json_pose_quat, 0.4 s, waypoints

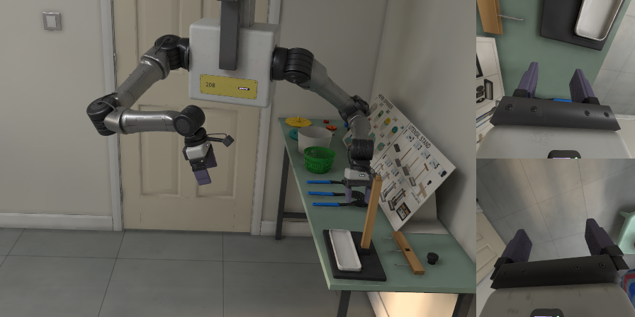R 452 32 263, -8 32 -94, 99 9 -6, 94. L 198 506 115, 28 7 -96, 23 -97 0, 56. Base. Camera 1751 372 932, -89 -17 -42, -21 98 6
{"right": {"position": [0.452, 0.032, 0.263], "rotation": [0.141, -0.669, -0.724, -0.091], "gripper": 0.094}, "left": {"position": [0.198, 0.506, 0.115], "rotation": [0.019, -0.982, -0.113, -0.147], "gripper": 0.056}, "base": [0.000, 0.000, 0.000]}

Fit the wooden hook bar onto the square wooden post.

{"right": {"position": [0.454, 0.029, 0.263], "rotation": [0.140, -0.669, -0.724, -0.091]}, "left": {"position": [0.200, 0.503, 0.114], "rotation": [0.018, -0.982, -0.114, -0.147]}, "base": [-0.008, 0.028, 0.028]}
